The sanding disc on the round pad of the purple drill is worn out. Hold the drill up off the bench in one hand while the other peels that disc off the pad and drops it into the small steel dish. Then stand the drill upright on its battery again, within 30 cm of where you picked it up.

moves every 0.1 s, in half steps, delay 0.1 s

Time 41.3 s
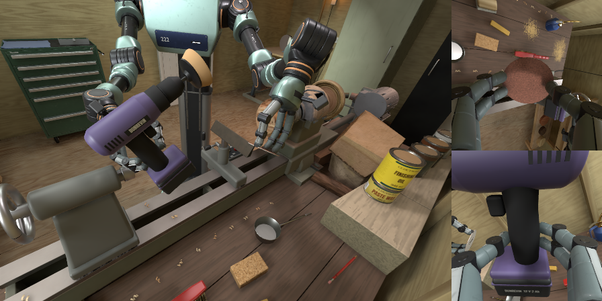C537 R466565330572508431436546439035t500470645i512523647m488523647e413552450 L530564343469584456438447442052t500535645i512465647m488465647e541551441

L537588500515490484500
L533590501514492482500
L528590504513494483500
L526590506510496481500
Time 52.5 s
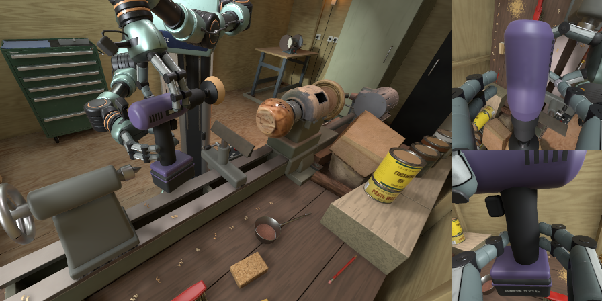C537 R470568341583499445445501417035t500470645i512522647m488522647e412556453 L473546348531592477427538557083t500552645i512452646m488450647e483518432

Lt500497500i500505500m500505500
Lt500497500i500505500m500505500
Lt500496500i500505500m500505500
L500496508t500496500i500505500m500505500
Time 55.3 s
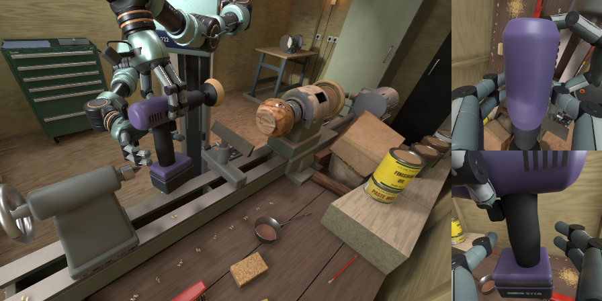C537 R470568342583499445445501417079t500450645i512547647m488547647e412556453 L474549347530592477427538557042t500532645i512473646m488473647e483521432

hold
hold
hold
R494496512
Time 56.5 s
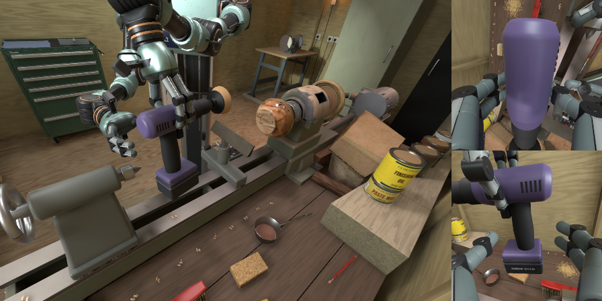C537 R459568349583499444444503417080t500451646i512548647m488547647e409567462 L479554346529593478431536562042t500532645i512473646m488473647e486524432

R487496515501498496500 L560556495508516498500
R489494513 L563562498506516499500
R489494513502500498500 L564562500506514499500
R489496513 L562564502504512501500
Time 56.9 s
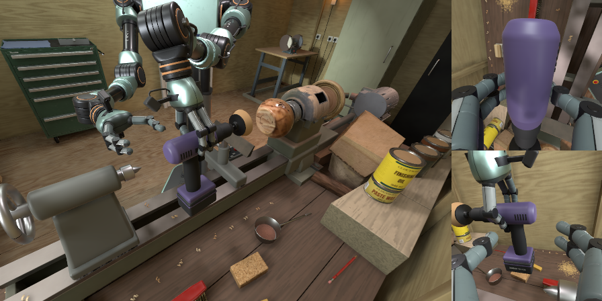C537 R456568351583498445445505417080t500451646i512548647m488547647e407569464 L492569344527594480438533571042t500532645i512473646m488473647e493533431

R491496512 L561564507504510501500
R491496512 L559564509502508502500
R491496512 L558564511502506502500
R491496512 L557564516500502502500
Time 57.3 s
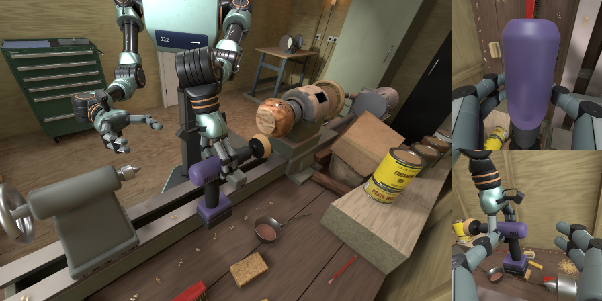C537 R454568352583498445445506417080t500451646i512548647m488547647e406570465 L505585344525595481443530576042t500532645i512473646m488473647e501543433

R491496512498500500500 L558566520
R490496510497500503500 L556568522498498502500
R490496510 L552566523497496505500
R490496510497500505500 L549566526497494505500
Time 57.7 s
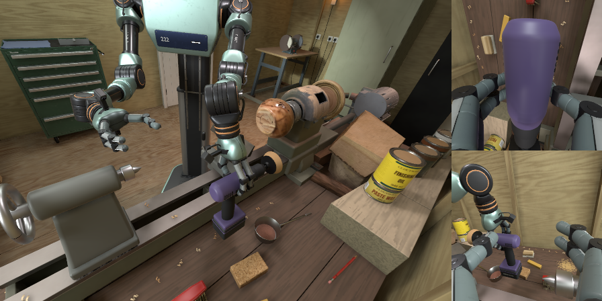C537 R453568353583498445445504417080t500451646i512548647m488547647e405572466 L517602347523596481442529576042t500532645i512473646m488473647e509553437

R492496510 L540562524497494505500
R494496508498502502500 L532562522
R495496507 L520558518498496502500
R495496507498500500500 L511546512
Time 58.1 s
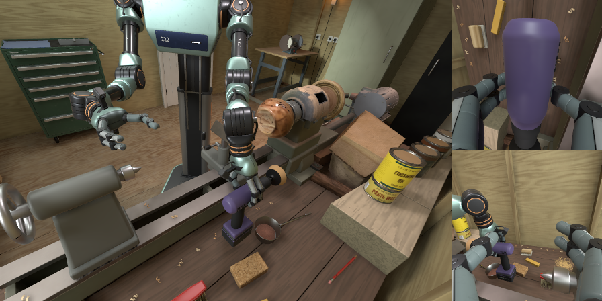C537 R452568354583499444444502417080t500451646i512548647m488547647e405572467 L526618350520596480439528574042t500532645i512473646m488473647e516561442

L504532507498498500500
L499518506
L497506507
hold
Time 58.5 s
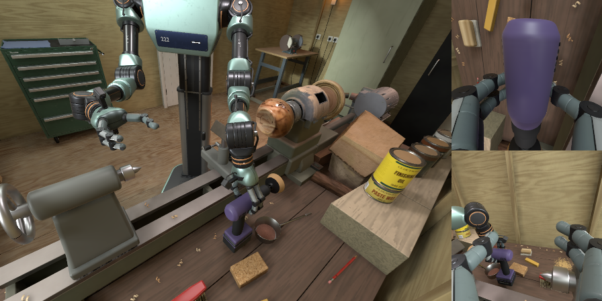C537 R451568354583499444444501417080t500451646i512548647m488547647e405573467 L527626351520596480437528572042t500532645i512473646m488473647e517562443

L497490505
hold
hold
hold
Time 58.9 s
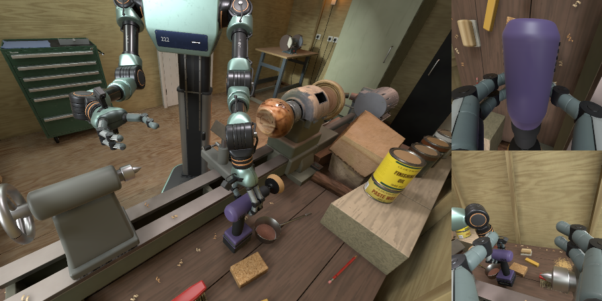C537 R452568354583499444444501417080t500451646i512548647m488547647e405573467 L527627351520596480437528572042t500532645i512473646m488473647e517562443

hold
R497494507
R496492509
R496492511
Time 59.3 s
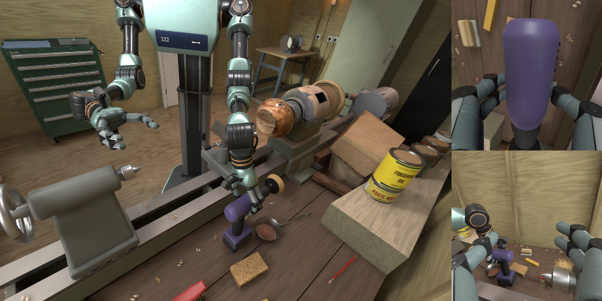C537 R451568354583499444444501417080t500451646i512548647m488547647e405573467 L527627351520596480437528572042t500532645i512473646m488473647e517562443

hold
hold
hold
L497490505502500500500
L497494505
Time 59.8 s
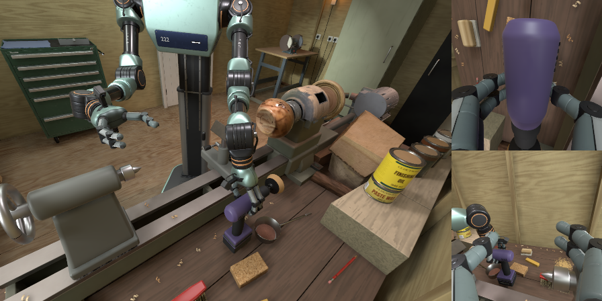C537 R451568355583499444444501417080t500451646i512548647m488547647e405573468 L527627351520596480437528572042t500532645i512473646m488473647e517562443

L497500503504500499500
R497496505 L497504503507500496500
L496504501507498496500
L497504503506498499500
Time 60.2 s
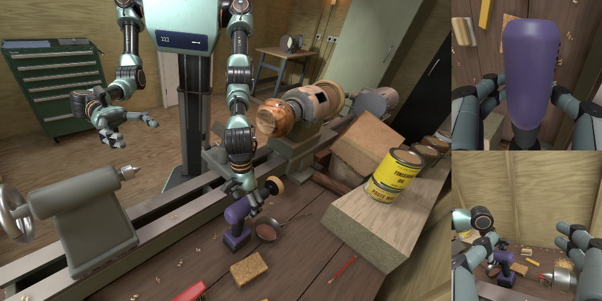C537 R451568355583499444444501417080t500451646i512548647m488547647e405573468 L527630351521596484437526573042t500532645i512473646m488473647e516557440

L497504505
L497500507
L496498511e495464479
L497498513e496474484
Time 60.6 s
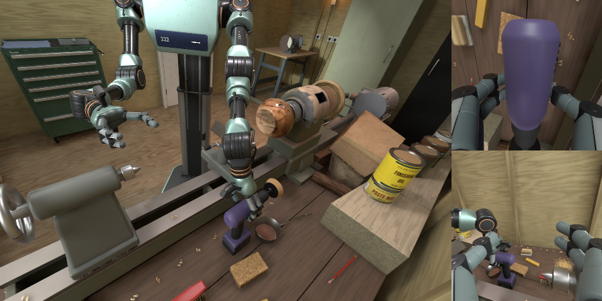C537 R451568355583499444444501417080t500451646i512548647m488547647e405573468 L527632350521597485437525573042t500531645i512473646m488473647e515547434

Lm500524492
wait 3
Lt500485496i500512497m500513497
Lt500501500i500501500m500501500
Lt500502500i500499500m500499500
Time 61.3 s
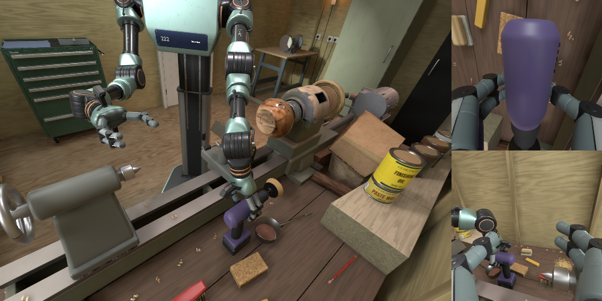C537 R451568355583499444444501417080t500451646i512548647m488547647e404573468 L527632350521597486437525573042t500531645i512472646m488472647e515544432

L498498511t500503500i500498500m500498500
Lt500503500i500497500m500497500
Lt500507501i500491500m500491500
Lt500515501i500481500m500481499
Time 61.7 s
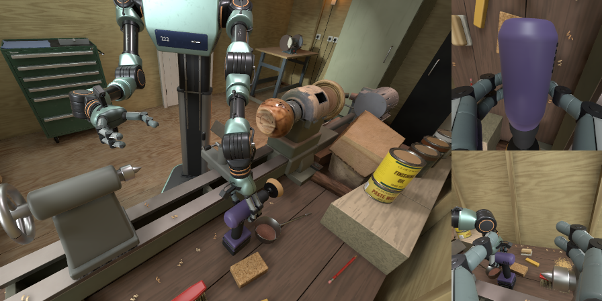C537 R451568355583499444444501417080t500451646i512548647m488547647e404573468 L527633350521597486437525573050t500535645i512468647m488468647e515544432

Lt500522501i500476500m500476499
Lt500519500i500480500m500480499
hold
hold
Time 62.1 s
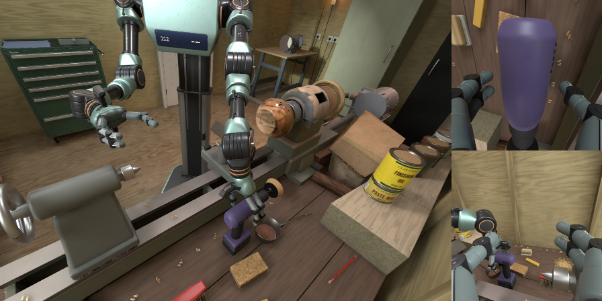C537 R451568355583499444444501417080t500451646i512548647m488547647e404573468 L527633351521597486437525574095t500556646i512444647m488444647e515544432

Lm500499500
hold
hold
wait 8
L497490507e499516506
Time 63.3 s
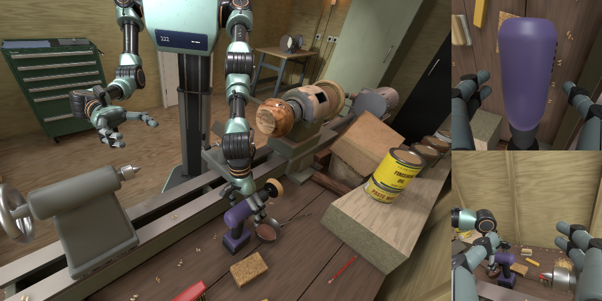C537 R451568355583499444444501417080t500451646i512548647m488547647e404573468 L527633350521597486437525573100t500559646i512442647m488442646e515544432

L495480507e500542518
L494468512
L493456514
L491444512
